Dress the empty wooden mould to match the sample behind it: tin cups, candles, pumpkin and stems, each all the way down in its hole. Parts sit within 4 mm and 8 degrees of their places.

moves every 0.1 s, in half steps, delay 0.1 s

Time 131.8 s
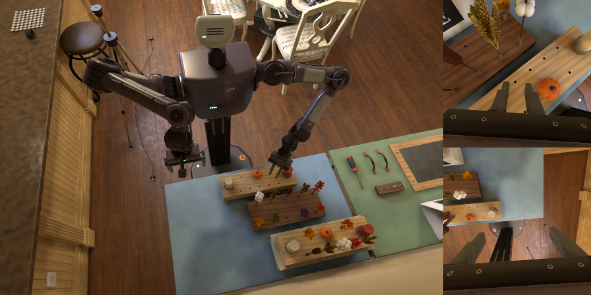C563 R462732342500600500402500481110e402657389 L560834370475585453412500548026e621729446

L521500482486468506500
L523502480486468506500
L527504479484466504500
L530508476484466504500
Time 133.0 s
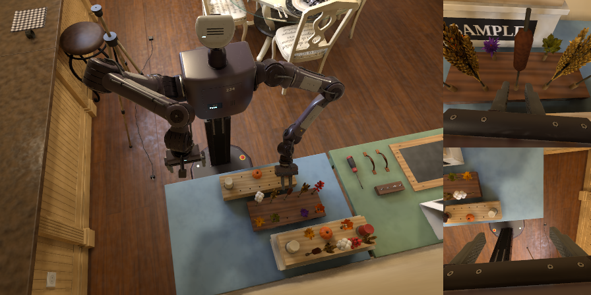C563 R462732342500600500402500481110e402657389 L577841355507568427400500490026e617742441

hold
L499498501
hold
L499502496
L500510486
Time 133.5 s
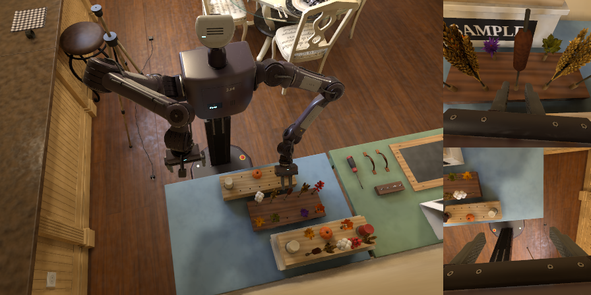C563 R462732342500600500402500481110e402657389 L577841355507568427400500490026e617742441

L500518477497500500500
L502524473
L500524475
L502520476
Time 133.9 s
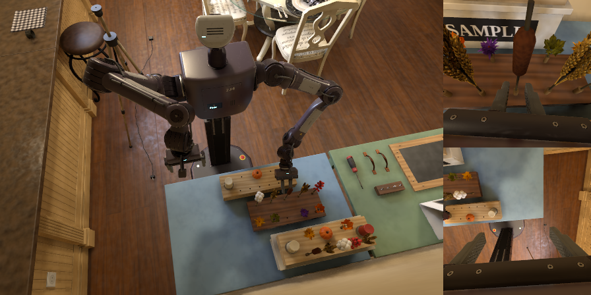C563 R462732342500600500402500481110e402657389 L577846349507567426400500490026e615747437

L502514484
hold
hold
L497498503500500500474
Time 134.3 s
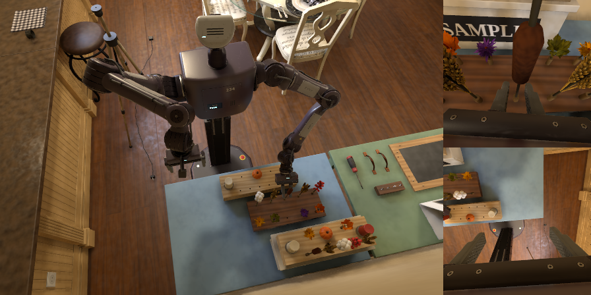C563 R462732342500600500402500481110e402657389 L578848346507567426400500490026e614748435

hold
hold
hold
hold
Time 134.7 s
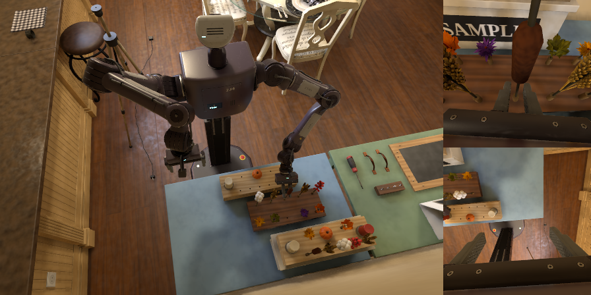C563 R462732342500600500402500481110e402657389 L578848346507567426400500490004e614748435

L499498501
hold
hold
L499478501
L499458501500502500500
